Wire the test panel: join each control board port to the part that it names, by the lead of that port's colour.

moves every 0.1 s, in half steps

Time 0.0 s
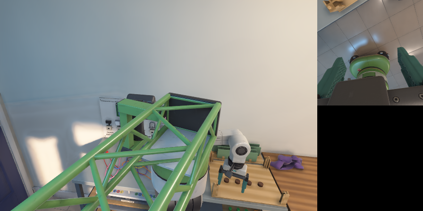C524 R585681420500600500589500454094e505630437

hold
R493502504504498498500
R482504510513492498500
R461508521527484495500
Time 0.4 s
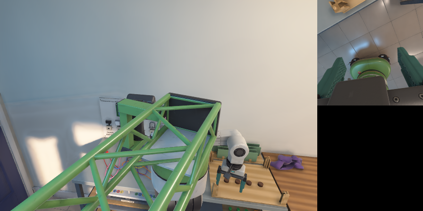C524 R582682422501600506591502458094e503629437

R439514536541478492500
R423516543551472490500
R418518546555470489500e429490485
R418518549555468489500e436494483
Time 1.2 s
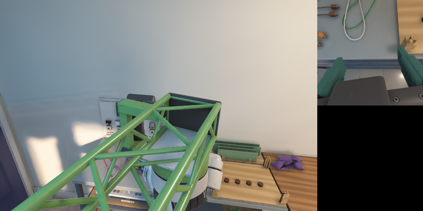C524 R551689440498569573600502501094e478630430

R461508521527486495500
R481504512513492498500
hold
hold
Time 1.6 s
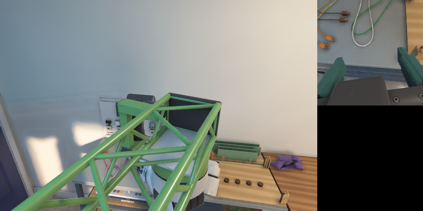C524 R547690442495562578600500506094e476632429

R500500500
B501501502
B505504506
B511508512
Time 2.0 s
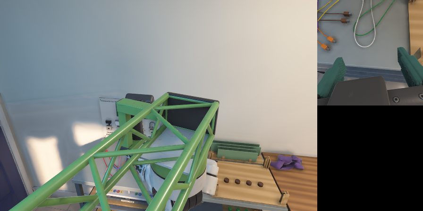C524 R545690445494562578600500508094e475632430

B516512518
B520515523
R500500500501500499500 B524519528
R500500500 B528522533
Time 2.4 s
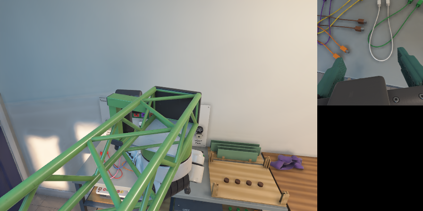C524 R529690461488562578599500515094e462632440

B531525538
B534527541
B536529543
B537530545
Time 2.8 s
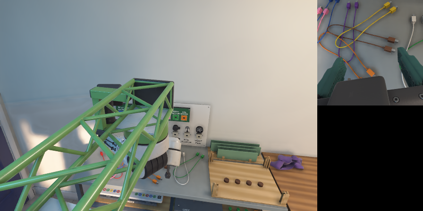C524 R505690482480562576597500526094e438632455

B538531546
B538531546
B538530545
B536529543
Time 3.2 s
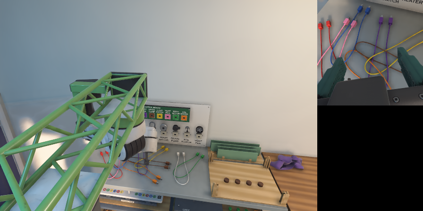C524 R471690505469562572592500539094e408632469

B534527541
B532525538
B529522534
B524519529
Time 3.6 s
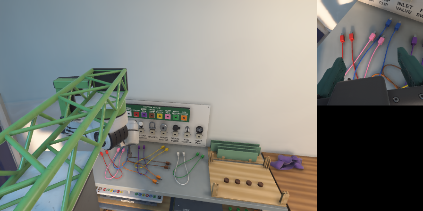C524 R437691522461562568586500551094e382632477

B520516525
B516513519
B511509513
B506504507
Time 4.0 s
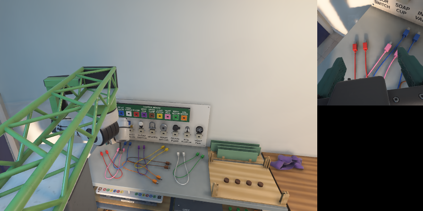C524 R422690527457562566584500555094e368632480

hold
hold
hold
hold
hold
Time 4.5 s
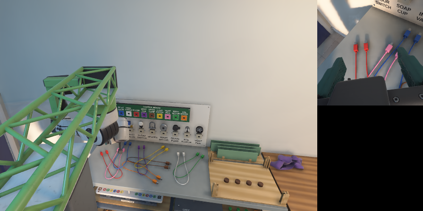C524 R422690527457562566583500555094e367632480

R507490493494502497496
R515484487489504495500
R528486479474512489500
R540494472461518483500
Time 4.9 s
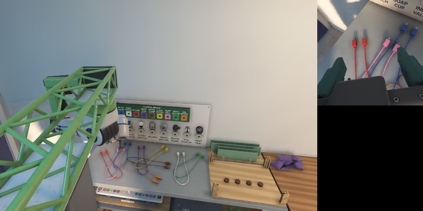C524 R425688525460567563585501553093e366631480

R551508458453524477500e491488489
R562522443450526475500
R564534429448524476500
R563542419450518477500
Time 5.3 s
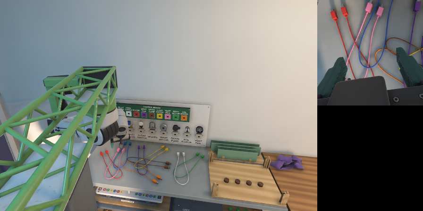C524 R436691515482590540593502537090e365631478

R554546419451512479500e510540493
R542544427454506481500
R528536447467502488500
R517528467483500495500
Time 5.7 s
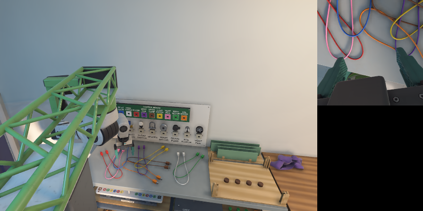C524 R447701499498600507596500530090e367640476

R508516486494500497500
R503506494499500499500
hold
hold
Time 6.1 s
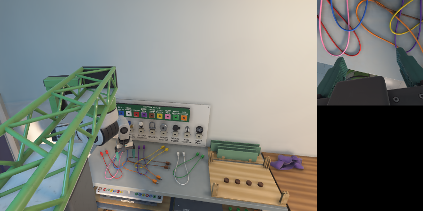C524 R448703497499600504595500530090e368642476

R500484508501500501460
R499472521507502504460
R499472554523508508460
R497482585537512510500e509466534
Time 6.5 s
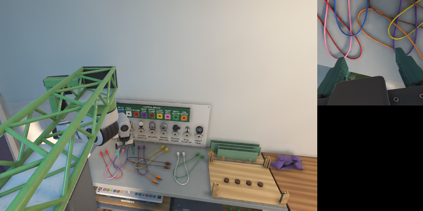C524 R448699502496599512596501527082e369639479

R493498606543516510460e508468527
R492510613544520509460e503480514
R489520613538524506465e497486503
R488526615530526503500e494488500
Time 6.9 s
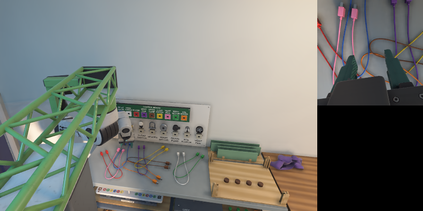C524 R446701525494591541599500514046e370634483

R486532614521528501500e496486502
R488536612516528501500e502492507
R490538609511526500500e510496515
R492540608507522498500e519500524
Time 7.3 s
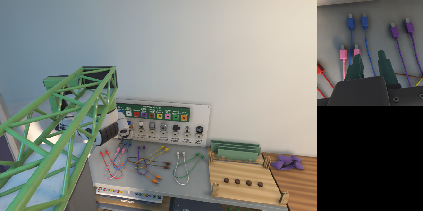C524 R444708549502585552600501494029e371632485

R496540601504516498500e528506529
R500540588501510499500e535510533
R502532562
R501522540
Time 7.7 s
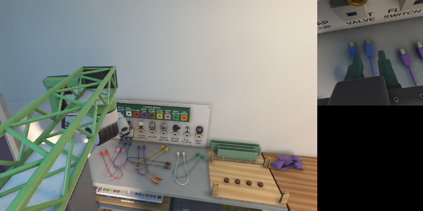C524 R443715566507585553599500486029e377633492

R502510518
hold
hold
hold
hold
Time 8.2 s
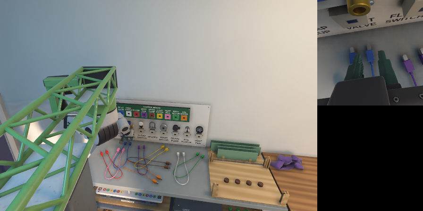C524 R444717570507585553599500486029e379634493

R499508501506500500500
R499516504511500500500
R499526507518498498500
R499532507523498497500
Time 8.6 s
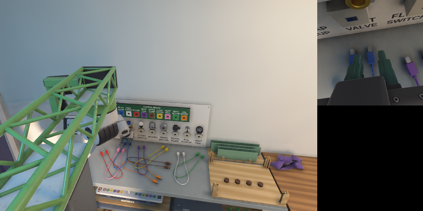C524 R443720571507580559599501487029e378639490

R497536506523498497500
R499532504523498497500
R501524501
R500516500e504514493
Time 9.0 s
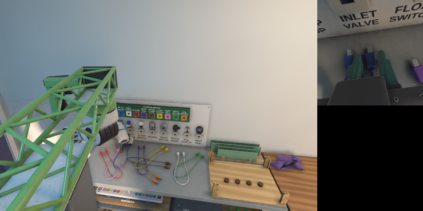C524 R443727572509571570599500488029e379650484

Re503500503
hold
hold
R501498499500500500471
hold
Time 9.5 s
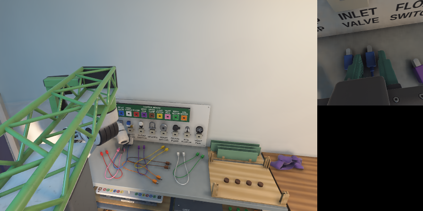C524 R443728572508571570599500488029e379650484

hold
R500500500
hold
hold
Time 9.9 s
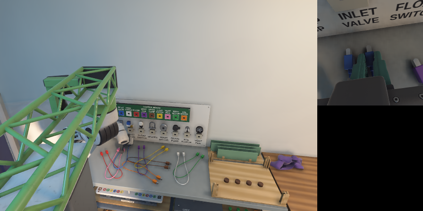C524 R443728572508571570599500488015e379650484

hold
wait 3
R498486490
R497470477501500499500
R495444468504502490500e460476470
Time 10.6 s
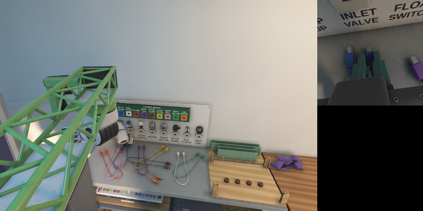C524 R443725569509571570599500488015e377649482

R495430468505504480500
R498442487507506463500
R504468507510508449500
R505484515507504440500
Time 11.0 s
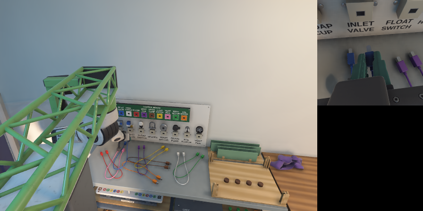C524 R442714566524564573597481485015e368646473

R503490514502500436500
R502492513498498435500
R497490509495496435500
R497488503491496434500
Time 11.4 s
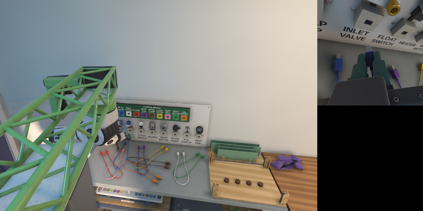C524 R443712569549547573579440485015e366643472

R496488499490498435500
R496486493488502437500e509486525
R493484487488506437500
R491480486485512437500
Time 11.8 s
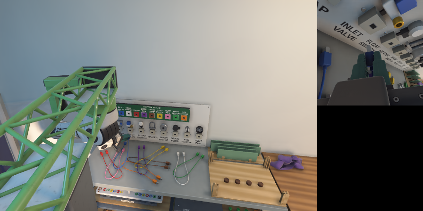C524 R441709568568522570537408493014e367639477

R490478490486518440500
R493480513487520452500
R495482534491516466500
R501486542495510482500
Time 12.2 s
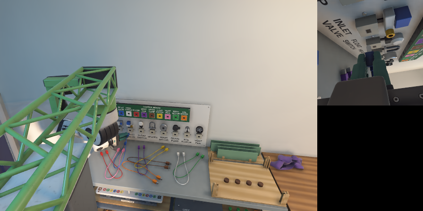C524 R440705570580502559503400500014e374640485

R502496535
R505500521
hold
hold
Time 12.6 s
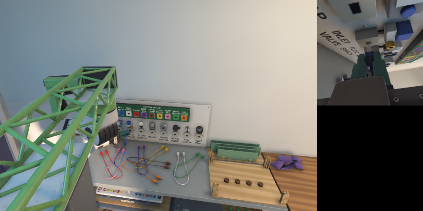C524 R440705575582500558500400500014e378641489

hold
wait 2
R499500501
R500498503
R500498506
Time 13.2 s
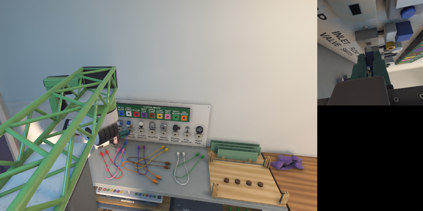C524 R440705575581500558500400500014e378641489

R502498510
R503500511
R505500510
R502500510
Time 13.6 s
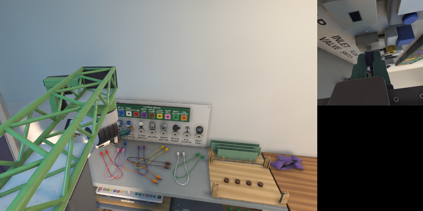C524 R441705577581500558500400500014e380642490

R500500511
R500500514
R502500516
R502500516
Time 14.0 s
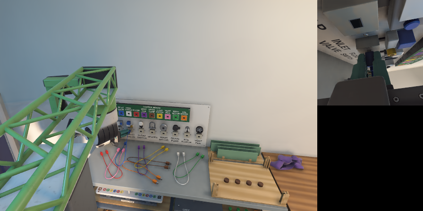C524 R441705579582500557500400500014e382642492

R502498518
R503498520
R502500521
R504498525
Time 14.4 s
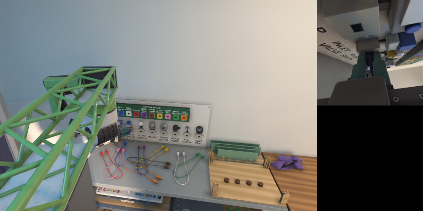C524 R441705580583500556500400500015e383643493

R505498530
R499500501500498500500
R499500501
hold
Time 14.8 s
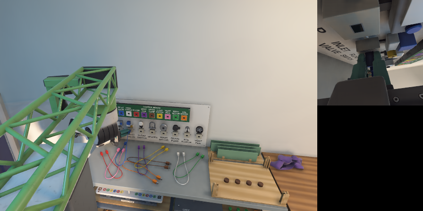C524 R441705580583499556499400500014e383643493

hold
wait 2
R499498501500496503500
R499498499
hold
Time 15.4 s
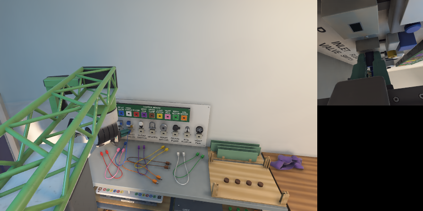C524 R441705580582500557500400500014e382642492

hold
R497500497500498500515
hold
hold
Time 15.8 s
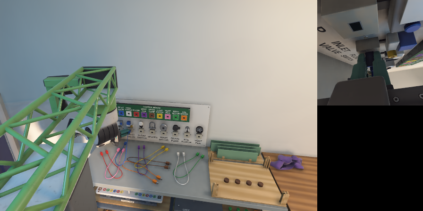C524 R441705580582500558500400500014e382642492

hold
hold
R500498500
hold
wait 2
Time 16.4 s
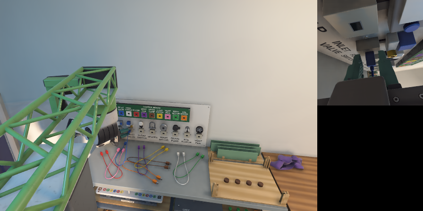C524 R441705580581500558500400500029e382642492

R490498485
R471496470
R437494462
R408494466502498504500e453490456
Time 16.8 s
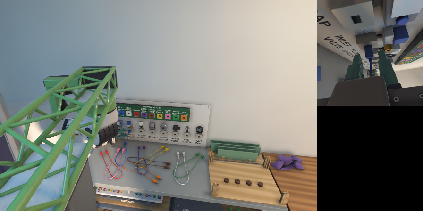C524 R434704575581500558500400500029e376641487

R404502494508490524500
R417508524514482543470
R444514530516478559500
R467516518513478565500
